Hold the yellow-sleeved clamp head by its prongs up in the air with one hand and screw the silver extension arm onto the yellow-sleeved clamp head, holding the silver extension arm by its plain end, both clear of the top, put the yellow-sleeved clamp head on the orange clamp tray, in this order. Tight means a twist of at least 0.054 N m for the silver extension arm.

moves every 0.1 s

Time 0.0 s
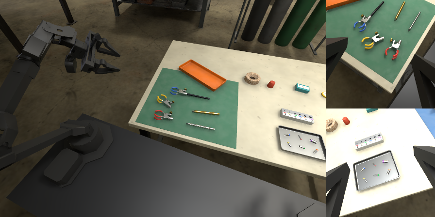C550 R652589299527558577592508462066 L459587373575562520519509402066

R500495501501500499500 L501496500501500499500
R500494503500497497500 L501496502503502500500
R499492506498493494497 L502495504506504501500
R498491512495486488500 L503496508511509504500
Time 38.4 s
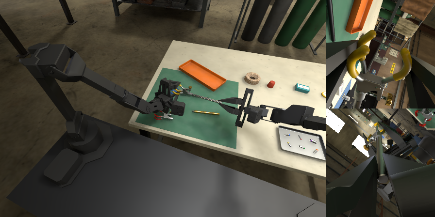C550 R555624364410509543481580443007 L516626385565519573496404529046

hold
R498484501501500503518
hold
R498484501502500503500
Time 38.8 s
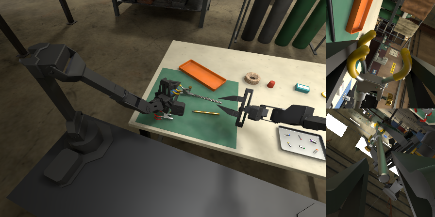C550 R555624364410509543479576439025 L516626385565519573496404529046

hold
R498484501505500501500
R498484500518498495500
R498484500534497487500
R498484500550496479500
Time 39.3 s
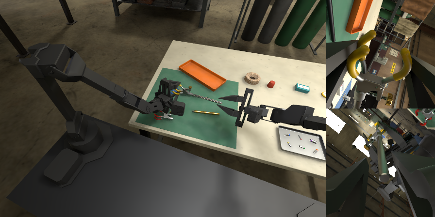C550 R555624364410509543484585450025 L516626385565519573496404529046

R498484500560495474500
R498484500564494472500
R498484500566494471500
R498484500567494471500
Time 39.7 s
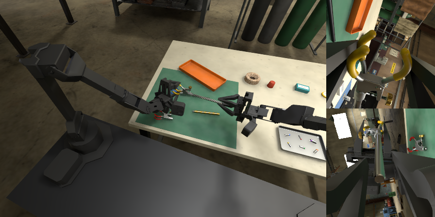C550 R555624364410509543513599506025 L516626385565519573496404529046

R498484501567494471500
R498484501567494471500
R499484501567494471500
R499484501567494471500
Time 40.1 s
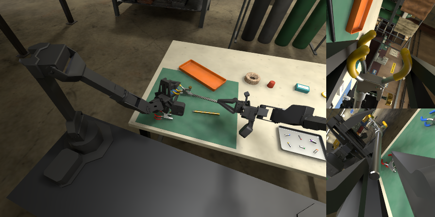C550 R555624364410509543542551576025 L516626385565519573496404529046

R499484501567494471500
R499484501567495471500
R499484501567495471500
R499484501567495471500
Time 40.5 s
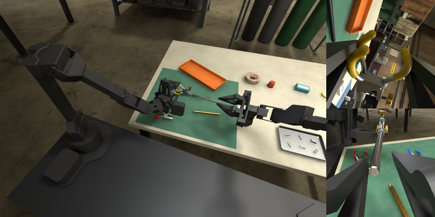C550 R555624364410509543539471587025 L516626385565519573496404529046

R499485501567495471500
R499485500567494470500
R499485500567494470500
R499485500567494470500
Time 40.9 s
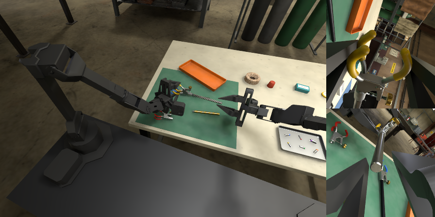C550 R555624364410509543516415550025 L516626385565519573496404529046

R499485501567495471500
R499484501567495471500
R499484501566495471500
R499485500566495471500
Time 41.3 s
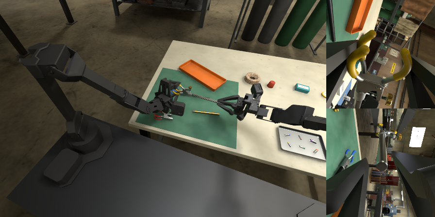C550 R555624364410509543476408470025 L516626385565519573496404529046

R499485500566494470500
R499485500567494470500
R499485500567494470500
R499484501567494471500
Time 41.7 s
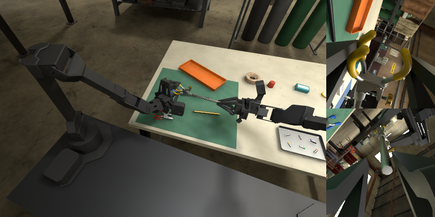C550 R555624364410509543457465417025 L516626385566519573496404529046

R499484501566495471500
R499484501562495473500
R499484501555496477500
R499484500538497485500
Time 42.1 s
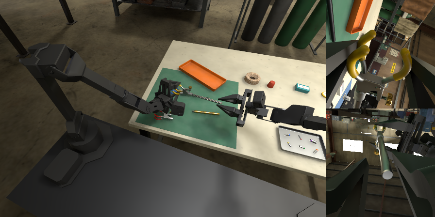C550 R555624364410509543463540416025 L516626385566519573496404529046

hold
hold
hold
R498483498503501502500
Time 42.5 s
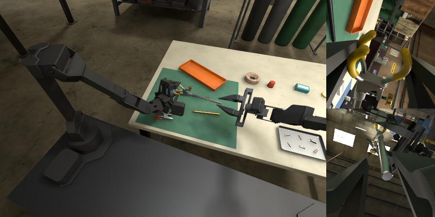C550 R555624364410509543468554422025 L516626385566520573496404529046

R497482496502502503496
R496482495501503503500
R495482494501502503479
R495482496502501503500
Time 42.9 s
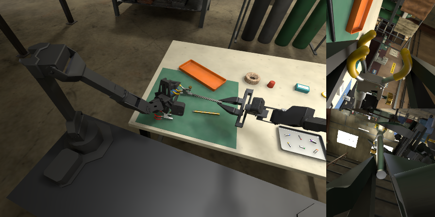C550 R555624364412509546465552422009 L516626385565519573496404529046

hold
hold
R496482497501500504500
R496482497488501510500
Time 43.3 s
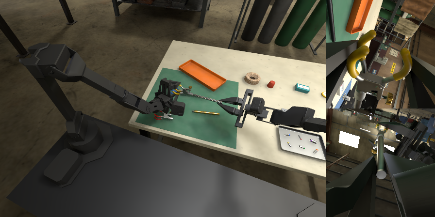C550 R555624364412509547464550422009 L516626385565519573496404529046

R496482497472502519500
R496481497457503527500
R496481497448504531500
R496481497444504534500
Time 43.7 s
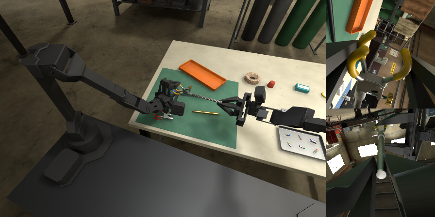C550 R555624364412509547453493412009 L516626385565519573496404529046

R496481498442505535500
R496481498441505535500
R497481498441505535500
R497482498441505535500
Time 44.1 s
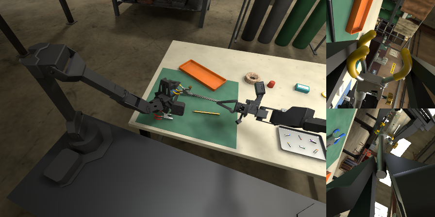C550 R554624364412509546465422448009 L516626386565519573496404529046

R497482498441505535500
R498482498441505535500
R498483499441505535500
R498483498440505535500
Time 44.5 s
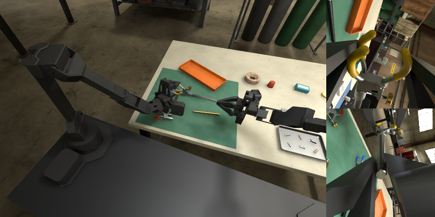C550 R554623363412509546494400508009 L516626386565519573496404529046

R498483498440505535500
R498483498441505535500
R498483498441505535500
R497484498441505535500
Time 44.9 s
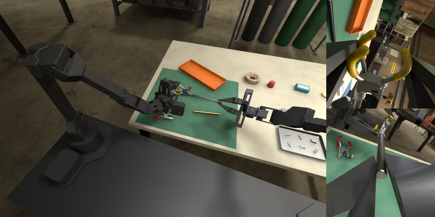C550 R554623364412508547535444575009 L516626385565520573496404529046

R497484498441504535500
R497485498441504535500
R497485498440504535500
R497485498440504535500
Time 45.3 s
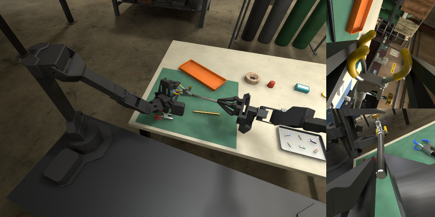C550 R554623364412508547547524585009 L516626385565520573496404529046

R497485498441504535500
R497485498441504535500
R497485498441504535500
R497485498440504535500
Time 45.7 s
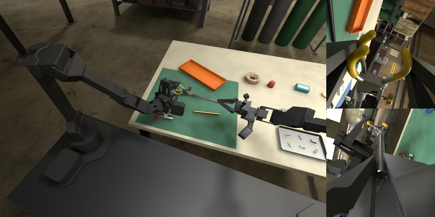C550 R554623364412508547533581548009 L516626385565520573496404529046

R497485498440504535500
R497485498440504535500
R497485498442504534500
R497485499446504532500
